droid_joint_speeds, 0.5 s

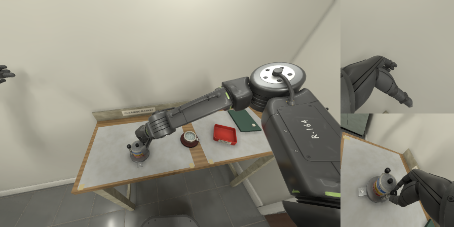R joints 105 14 -112 116 58 -46 68, 408 101 83, 0 0 -100, 61 79 0, 9, tips 13 25 105, 13 55 105, 6 37 61, -8 33 55, -18 34 48. L joints 144 105 -114 108 -103 42 -89, 500 502 366, 79 -58 -22, -58 -81 3, 81, tips 13 10 103, 18 -89 104, 3 -90 105, -11 -90 102, -24 -88 86. Torso joints 684. Base. Camera 135 0 518, 72 -3 -69, -3 -100 0

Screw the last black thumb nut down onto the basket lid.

[0.00, 0.00, 0.00, 0.00, 0.00, 0.00, 0.00, 1.00, -0.025, 0.018, -0.001, 0.022, -0.016, -0.001, 0.000, 0.000, 0.000, 0.000, 0.000, 0.000, 0.000, 0.000, 0.000, 0.00, 0.00, 0.00, 0.00, 0.00, 0.00, 0.00, 0.00, 0.000, 0.000, 0.000, 0.000, 0.000, 0.000, 0.000, 0.000, 0.000, 0.000, 0.000, 0.000, 0.000, 0.000, 0.000, 0.000, 0.000, 0.000, 0.000]
